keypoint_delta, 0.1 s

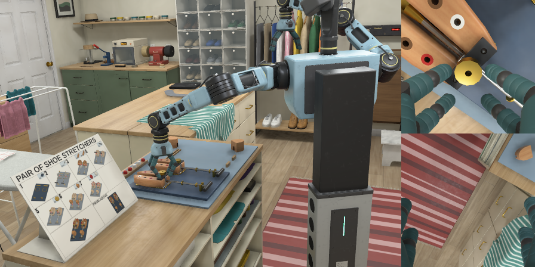R 397 230 1985, 0 100 0, -100 0 -8, 112, tips 19 -66 131, 19 66 131, -19 66 131, -19 -66 131. L -182 641 1491, -1 100 0, 95 1 32, 33, tips 19 24 131, 19 -24 131, -19 -22 131, -19 22 131. Base. Camera 1605, -2 31 95, 100 5 0

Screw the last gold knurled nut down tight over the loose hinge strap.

R500500500 L509501507479500523525500477t500499500i500500500m500498500r500501500 B500500500
